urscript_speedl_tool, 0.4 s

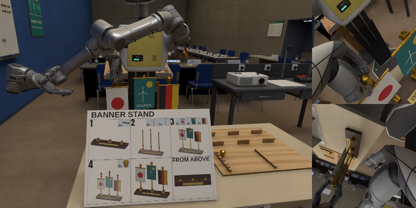R -440 217 1012, 94 -33 -8, 34 93 16, 104, tips 9 -10 133, 25 112 135, 7 113 135, -11 113 131. L -177 197 966, 1 100 0, -5 0 -100, 25, tips 15 -30 133, 25 -70 135, 6 -72 135, -11 -65 131. Base. Camera 509, 1 31 95, 100 -2 0

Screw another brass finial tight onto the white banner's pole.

speedl(in_tool([0.000, 0.000, 0.002, 0.00, 0.00, 0.00]), a=5) # right
rq_move(0) # right
set_thumb([0.000, 0.000, 0.000]) # right
set_index([0.000, 0.000, 0.000]) # right
set_middle([0.000, 0.000, 0.000]) # right
set_ring([0.000, 0.000, 0.000]) # right
speedl(in_tool([0.005, -0.001, 0.002, 0.00, 0.00, -1.85]), a=5) # left
rq_move(175) # left
set_thumb([0.000, 0.004, 0.002]) # left
set_index([0.000, 0.001, 0.003]) # left
set_middle([0.000, 0.000, 0.000]) # left
set_ring([0.000, -0.014, 0.000]) # left
set_base([0.000, 0.000, 0.000])
